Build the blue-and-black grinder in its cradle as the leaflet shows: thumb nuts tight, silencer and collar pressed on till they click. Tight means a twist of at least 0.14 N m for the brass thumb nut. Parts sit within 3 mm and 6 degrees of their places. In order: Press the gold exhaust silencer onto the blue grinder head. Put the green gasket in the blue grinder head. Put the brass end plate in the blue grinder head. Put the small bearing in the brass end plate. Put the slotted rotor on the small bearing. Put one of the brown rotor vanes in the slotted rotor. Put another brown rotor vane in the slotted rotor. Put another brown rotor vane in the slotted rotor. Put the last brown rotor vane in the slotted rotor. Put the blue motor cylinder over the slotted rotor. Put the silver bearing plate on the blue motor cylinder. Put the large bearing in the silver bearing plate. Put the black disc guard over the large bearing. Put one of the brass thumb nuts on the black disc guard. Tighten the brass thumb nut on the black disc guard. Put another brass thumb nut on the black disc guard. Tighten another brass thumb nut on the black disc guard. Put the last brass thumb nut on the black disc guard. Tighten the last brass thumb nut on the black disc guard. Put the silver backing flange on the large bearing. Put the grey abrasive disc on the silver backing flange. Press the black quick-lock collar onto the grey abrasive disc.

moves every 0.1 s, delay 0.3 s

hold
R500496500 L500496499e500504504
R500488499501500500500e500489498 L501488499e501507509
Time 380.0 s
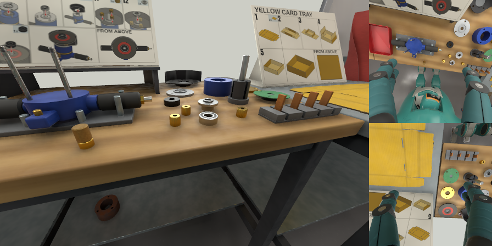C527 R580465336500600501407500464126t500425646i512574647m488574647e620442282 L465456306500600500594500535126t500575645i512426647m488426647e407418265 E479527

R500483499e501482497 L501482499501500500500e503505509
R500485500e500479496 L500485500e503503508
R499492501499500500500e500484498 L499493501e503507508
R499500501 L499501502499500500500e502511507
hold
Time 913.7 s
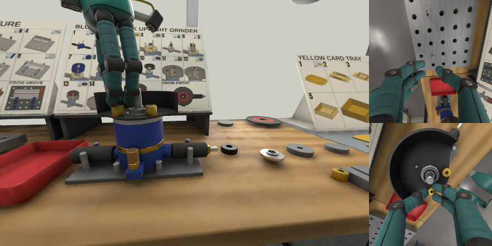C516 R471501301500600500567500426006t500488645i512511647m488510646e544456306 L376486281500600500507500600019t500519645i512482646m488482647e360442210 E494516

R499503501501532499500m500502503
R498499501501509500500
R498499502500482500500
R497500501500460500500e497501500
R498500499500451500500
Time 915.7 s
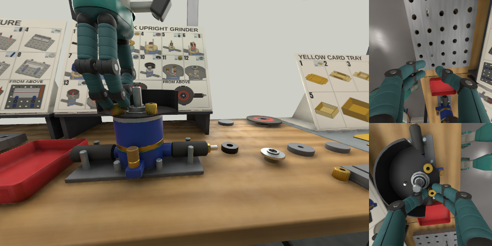C516 R472502301500600500493500400009t500487646i512511647m488515648e545454306 L376486281500600500507500600019t500519645i512482646m488482647e360442210 E494516

R499500501500451500500m500494498
R498500499500449500500m500501500
R498500498500448501500m500503501
R498500499500452501500e499502500
R499500500501470500500
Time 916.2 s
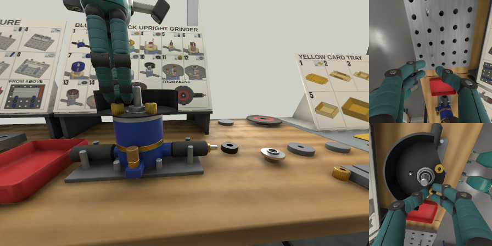C516 R471500302500600500537500407004t500488645i512511647m488507645e544454306 L376486281500600500507500600019t500519645i512482646m488482647e360442210 E494516

R499500500501489500500
hold
hold
hold
R500500499498505498500t500494500i500506500m500507500
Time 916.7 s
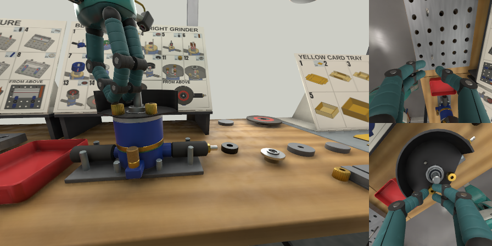C516 R470500301500600500586500449006t500488645i512511647m488510646e543456306 L376486281500600500507500600019t500519645i512482646m488482647e360442210 E494516

R499500498497509496500
R498500498498508496500
hold
hold
hold
hold
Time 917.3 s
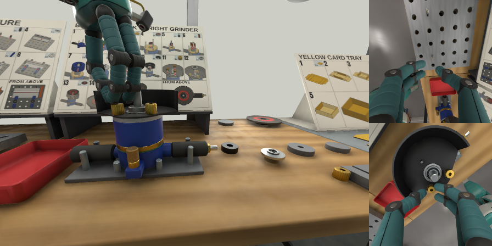C516 R470500300504600497581495442016t500483645i512516646m488516646e541455306 L376486281500600500507500600019t500519645i512482646m488482647e360442210 E494516

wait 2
R500504500
R500509500
R500511500
R499510500
hold
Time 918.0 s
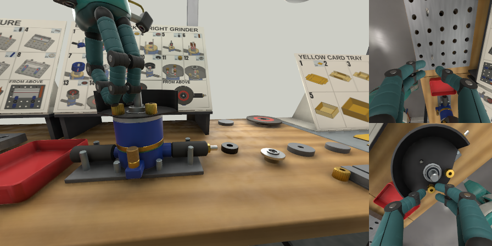C516 R470501300504600497581495441018t500482645i512517647m488517646e541456306 L376486281500600500507500600019t500519645i512482646m488482647e360442210 E494516

R500502499
hold
Rt500498501
hold
hold
Rt500501501i500498500m500498500
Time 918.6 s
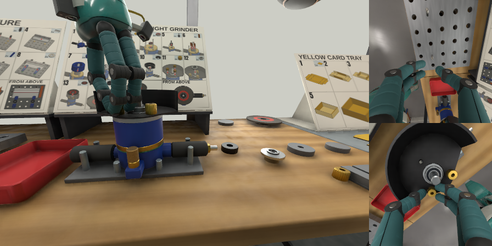C516 R470504300504600498581495441017t500483645i512517647m488517646e541458306 L376486281500600500507500600019t500519645i512482646m488482647e360442210 E494516

Rt500504500i500495500m500496500
hold
Rt500505500i500498500m500496500
Rt500504500i500500499m500496500
Rt500499500m500496500
Rm500495500
Rt500508497i500492498m500495498
R500502500t500518492i500485495m500488495
Rt500527486i500478491m500482491
Rm500483491
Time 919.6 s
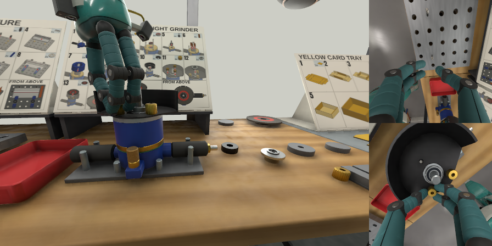C516 R470504300504600498581495441010t500487645i512516646m488512647e541458306 L376486281500600500507500600019t500519645i512482646m488482647e360442210 E494516

Ri500478490
Rm500487493
R501501500499501500500i500477490m500490495
R501501500499510500500
R502501501500520500500
R502501501500525500500i500477489m500492496
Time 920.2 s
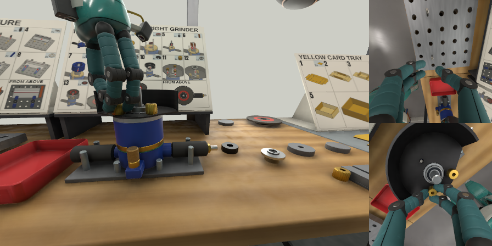C516 R470504300504600497581495441002t500490644i512514646m488504643e541458306 L376486281500600500507500600019t500519645i512482646m488482647e360442210 E494516

R502501501500527500500
R502501501500527500500i500476489m500494497e503496500
R502501500499527500500
R502501500499527500500
R502501500500527500500
